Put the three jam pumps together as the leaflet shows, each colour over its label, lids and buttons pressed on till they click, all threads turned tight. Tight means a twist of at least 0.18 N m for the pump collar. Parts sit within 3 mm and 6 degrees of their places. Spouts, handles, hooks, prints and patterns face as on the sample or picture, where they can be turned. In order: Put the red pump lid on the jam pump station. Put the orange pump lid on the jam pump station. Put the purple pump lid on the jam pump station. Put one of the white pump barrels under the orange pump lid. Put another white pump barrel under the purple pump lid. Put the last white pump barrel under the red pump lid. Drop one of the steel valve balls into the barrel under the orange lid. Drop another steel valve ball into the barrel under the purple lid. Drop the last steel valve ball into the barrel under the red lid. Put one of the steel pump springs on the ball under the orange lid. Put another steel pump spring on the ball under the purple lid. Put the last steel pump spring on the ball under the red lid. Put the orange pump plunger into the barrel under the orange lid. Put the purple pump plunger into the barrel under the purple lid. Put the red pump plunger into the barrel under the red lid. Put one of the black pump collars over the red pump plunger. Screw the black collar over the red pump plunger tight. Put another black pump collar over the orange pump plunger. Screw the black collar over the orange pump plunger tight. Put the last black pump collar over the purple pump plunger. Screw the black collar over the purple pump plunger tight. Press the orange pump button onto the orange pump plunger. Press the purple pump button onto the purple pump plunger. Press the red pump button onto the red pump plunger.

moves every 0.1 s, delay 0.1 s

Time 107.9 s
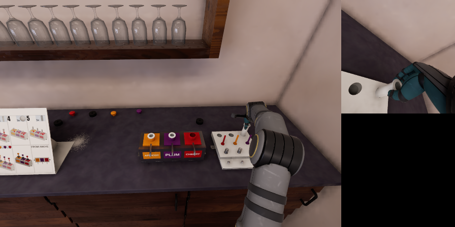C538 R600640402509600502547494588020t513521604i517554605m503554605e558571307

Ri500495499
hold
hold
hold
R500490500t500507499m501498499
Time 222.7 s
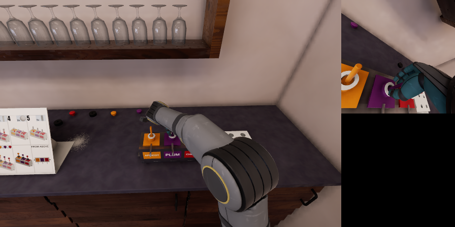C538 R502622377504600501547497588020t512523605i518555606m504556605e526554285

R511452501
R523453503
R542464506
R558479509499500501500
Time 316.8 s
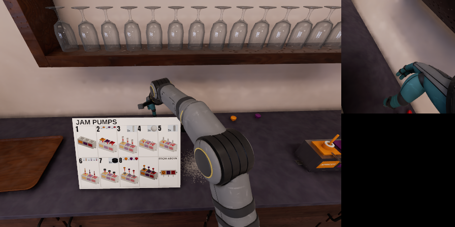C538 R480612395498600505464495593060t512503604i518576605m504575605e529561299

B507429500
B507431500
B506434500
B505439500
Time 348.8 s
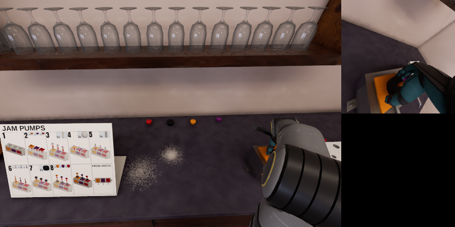C538 R606630355499600499573502568049t512509604i518570605m504571605e547552278

R502499500501449499500
R502499501502444500500e533506492
R501498501502438501500
R501497502503432501500
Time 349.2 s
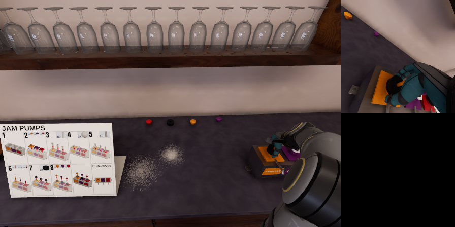C538 R607630354501600497524502597049t512509604i518570605m504571605e555553275

R501497501503428502500
R501498501502425502500
R502499500501424501500
R502500499501424501500
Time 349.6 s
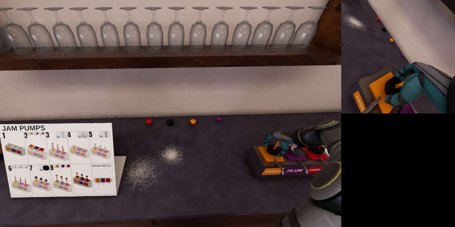C538 R607629355500600499448501586049t512509604i518570605m504571605e572561279

R502500499501427501500t501504500i500497500m500497500
R502501498500437501500t501505500i500495500m500495500
R501501499500449501500t500505500
R501500499499468500500t500505500i500495500m500495500
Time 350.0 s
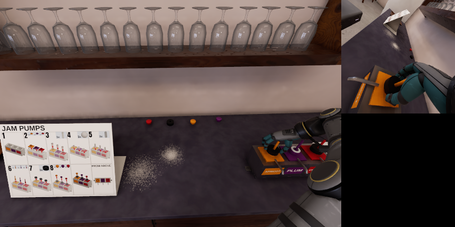C538 R607629354500600501405500530042t513512605i518566605m504567605e583576290

R500500499499483500500t500499500i499500500m500495500
Rt500499500i500499500m499500500
R500500499500501500500t500505499i500496499m500499499
R500500500500514500500t500511499i500492499m500497499
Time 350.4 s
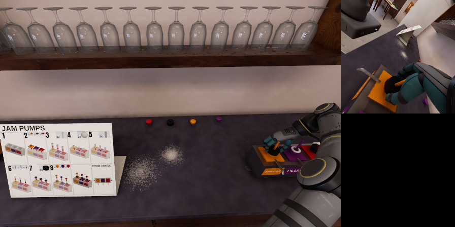C538 R607629354500600500401500516041t513512604i518566605m503565605e584580293

R500500500500528500500t501515498i500490499m500496499
R499499500500546500500t501513498
R499499501500561500500t502514498i499490499m500495500
R499499501500570500500m500495499
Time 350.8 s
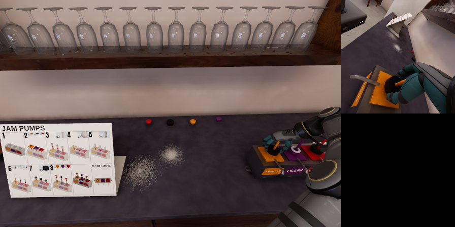C538 R607629354500600500415500553038t512514604i518565606m503564605e580570285

R499500501500574500500
R499500501500575500500
R499500501500575500500
R499500501500573500500
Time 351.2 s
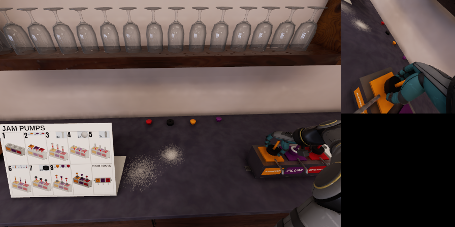C538 R607630355500600499479501598038t512513605i517564606m503563605e565557276

R499501501500569500500
R499501501500563499500
R499500502500556499500e467493504
R499500502501551499500
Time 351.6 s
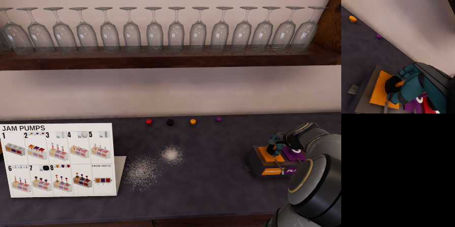C538 R607630354499600499548501588038t512514605i517565606m503564605e552552275

R499500503501551499500e478499514
R500500503500553499500
R500500503499557499500
R501500503499563498500t505513498e487511537
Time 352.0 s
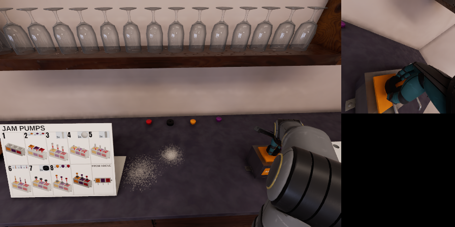C538 R607630355497600500587502548038t511514604i517565606m503565605e546552280

R502500502499569498500
R502499502498573497500
R502500503498575498500
R501500503498576498500
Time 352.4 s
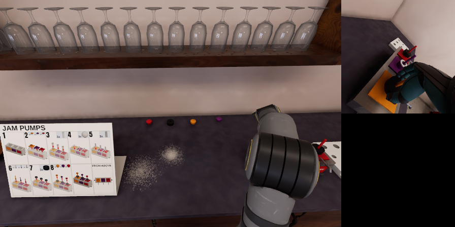C538 R608630355499600501597502475038t512513605i517564606m503563605e544558295

R501500502498574499500t502511499i500494499m501498500
R500500502498564499500t501503500i500498500m500499500
R500500502498551500500t501500500i500501500m500501500
R500500502499532500500t502499500i500502500m500501500
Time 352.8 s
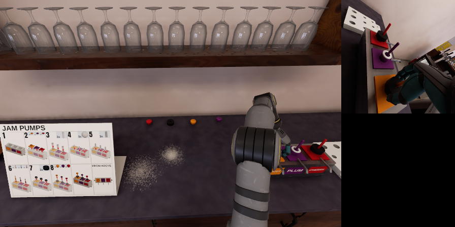C538 R608630355500600501556501417040t511512605i517565606m503565605e548571310

R499500501499517500500t502498500i500502500m500502500
R499500501t502498500i500503500m500502500
Rt501496500i500505500m500504500
Rt500497500i500504500
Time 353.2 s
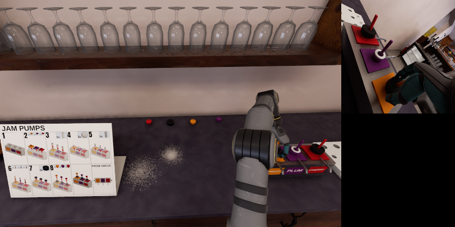C538 R608630355500600500543500410046t513510605i517568606m503568605e551575313

Ri500502500m501502500
R500500500500497501500
R500500500500486500500
R500500500500472500500
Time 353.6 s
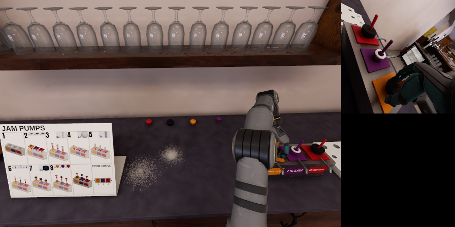C538 R608630355500600500546500411050t513508605i517571606m503570605e550574312

R499499500500454500500
R499499500500440500500
R498499500500430500500
R498500501500426500500
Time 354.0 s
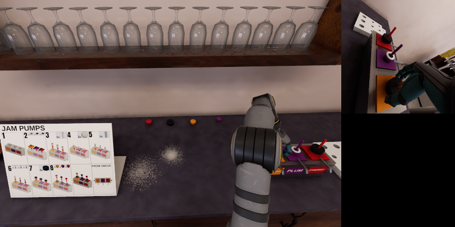C538 R608630355500600500586500449050t513508605i517571606m504570605e544563302

R497500501500425500500
R497500501500426500500
R497500500500430500500
R498500500501435500500
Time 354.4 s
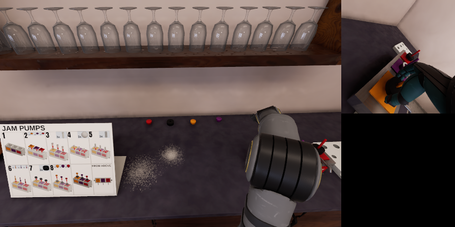C538 R607630355499600499597501526050t513508605i517571606m504570605e544553285

R499499500501441500500e515492470
R501499500501446499500
R503498499501449499500e521499483
R502499500501448499500
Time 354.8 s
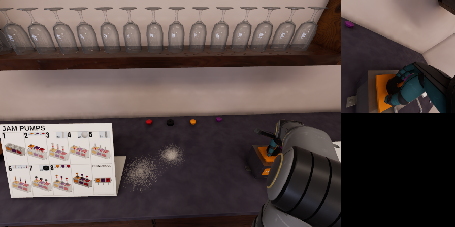C538 R606630355499600498564502577050t513508605i517571606m504570605e548552277

R502499500502444500500e534506491
R501498501502438501500
R501497502503432502500
R501496502503428502500
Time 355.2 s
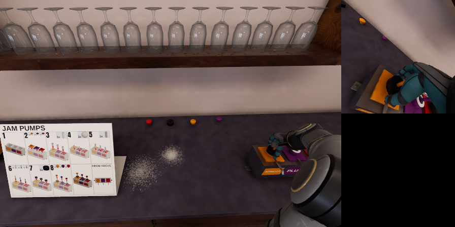C538 R607631354501600498506502600050t513508605i517571606m504570605e559554275

R501497501502425502500
R502499500502424501500
R502500499501424501500
R502501499501427501500t500503500i500498500m500497500
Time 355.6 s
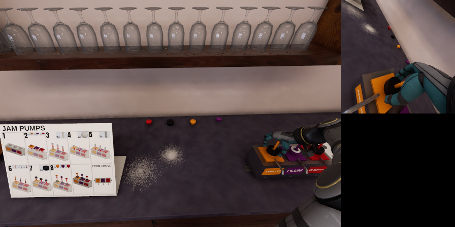C538 R607630355500600500432500573050t513508605i517571606m504570605e576565281

R502501498500437501500t500505500i500497500m500495500
R501501498499449500500i500496500m500495500
R501500499499468500500t500505500i500496500m500495500
R500500499t500504500i500495500m500499500
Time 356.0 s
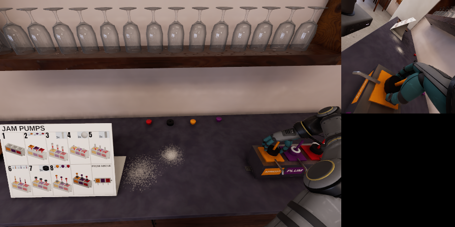C538 R607630354500600500402500521042t513512605i517567606m503566605e584578292

Rt500499500i500495500
R500500500500501500500t500506499i500495499m500497499
R500500500500512500500t501517497i500489498m500493499
R500500500500525500500t502527493i500484496m500490498
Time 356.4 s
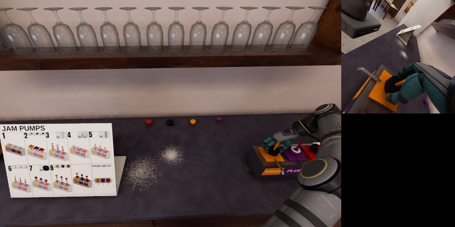C538 R607630354500600500402500519039t513514605i518565605m503565605e584579292

R499499500500542500500t501519496i500488498m500493499
R499499501500555500500t501518496
R499499501500563500500i499489498
R499500501500567500500
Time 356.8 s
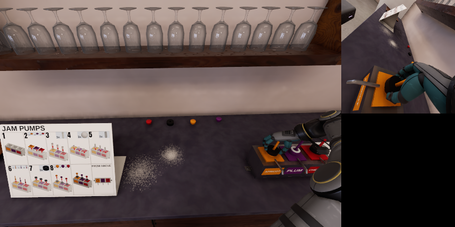C538 R607630354500600500423500564038t513514605i518564605m503564605e579568283

R499500501500568500500
R499500501500568500500t502522495i499488498m500493498
R499500501500568500500t502525494i499487497
R500501502500567500500t503527493i499485497m501492498
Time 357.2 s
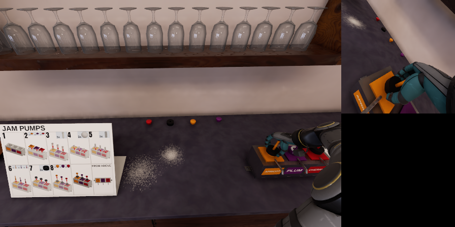C538 R607630355500600499486501599037t512514604i518564605m503564605e564556276

R500501502500562499500
R500501502500557499500
R500501502500552499500e469494506
R499501502501550500500
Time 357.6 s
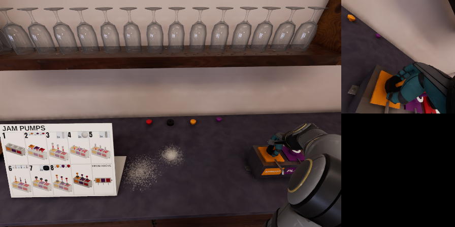C538 R607631354499600499549501587037t513514604i518564605m504564605e552552275

R499501503500549500500e477500515
R500501503500552499500
R501501503499558499500
R501500503499558498500m500490497
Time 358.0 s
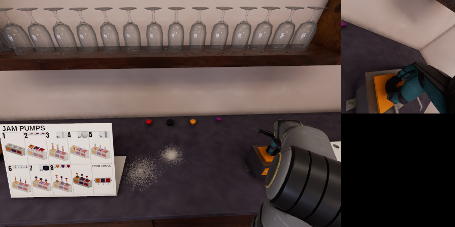C538 R607630355498600500587502549037t511515604i518565605m504565605e546552280

R501500502499552497500
R501500502499545498500
R501501502498539498500
R501501502498537499500e495516533
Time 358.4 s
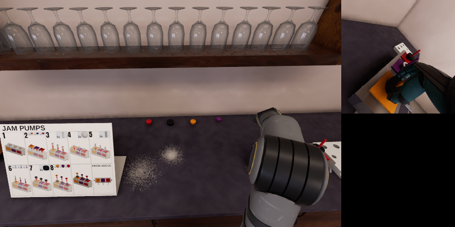C538 R607630355499600501600501498037t512515604i517564605m503564605e544555289

R501501502498536499500
R501501502499529500500
R500501502499518500500
hold
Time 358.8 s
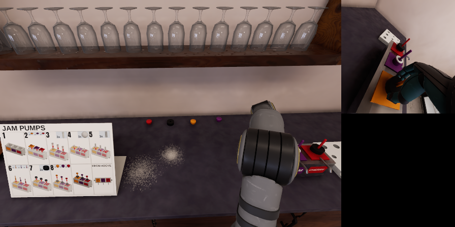C538 R608630355499600501594501465037t512515604i517564605m503564605e543559297

Rt505526493
hold
hold
R501501502499509500500
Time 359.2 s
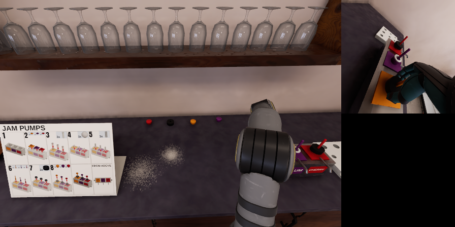C538 R607630355500600501593501463037t512515604i517564605m503564605e543560298

R501501502499518500500
R501501502499518500500
hold
hold
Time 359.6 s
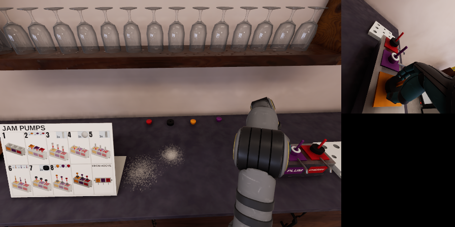C538 R608630355499600501585501448037t512515604i517564605m503564605e544562302

hold
hold
R501500502499509500500
R501500502499517500500
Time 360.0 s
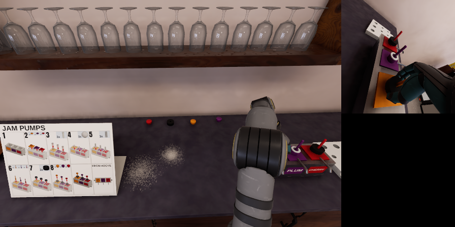C538 R608630355500600501584501446037t513515604i517564605m503564605e544563302

R501501502499518500500
hold
hold
hold
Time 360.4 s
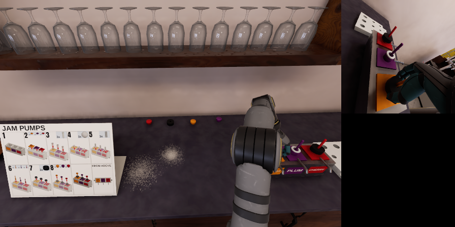C538 R608630355500600501574501433037t512515604i517564605m503564605e545566306

hold
R501500502499509500500
R501500501499517500500
R501501501499517500500
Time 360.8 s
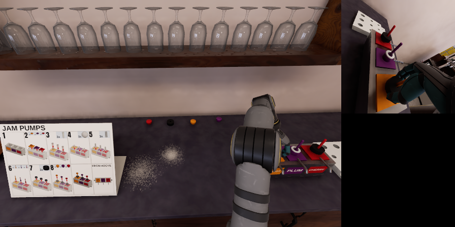C538 R608630355500600501569501428037t512515604i517564605m503564605e546567307

hold
R500501501499505500500
hold
hold
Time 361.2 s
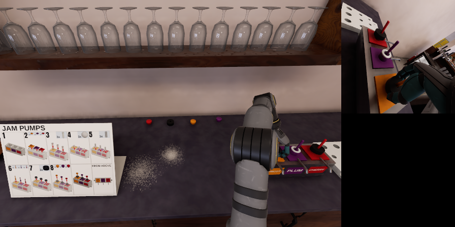C538 R608631355500600501562501421037t512515604i517564605m503565605e547569309

hold
R501500501499509500500
R501500501499518500500
R501500501499518500500
Rt507526493i499484496
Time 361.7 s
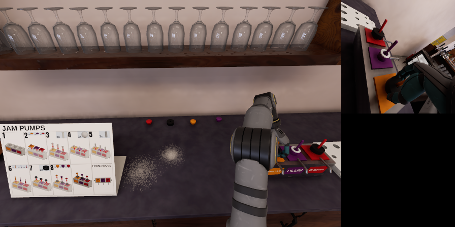C538 R608630355500600501553501415037t511515604i518564605m503565605e549572311

hold
hold
hold
R500500501499510500500
